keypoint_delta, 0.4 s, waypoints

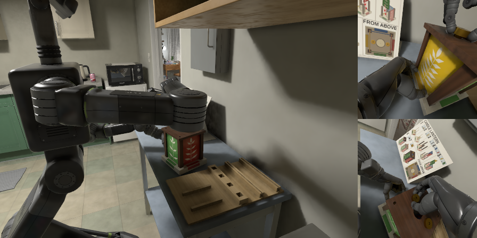R -11 349 882, 0 100 0, 36 0 93, 19, tips 15 29 124, 24 63 125, 6 64 125, -10 41 57, -21 41 52. L -31 502 915, 44 64 -63, -82 1 -57, 38, tips 17 -10 124, 16 -83 126, 6 -44 73, -10 -40 65, -21 -39 58. Base. Camera 540, -1 35 94, 100 2 0

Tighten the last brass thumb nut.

R498500501494499529511499470t502510498i500497499m500495498r499501500l500501499 L500504499495500498502500503t498501500i499499500m500500499r500500500l500500500 B500500500
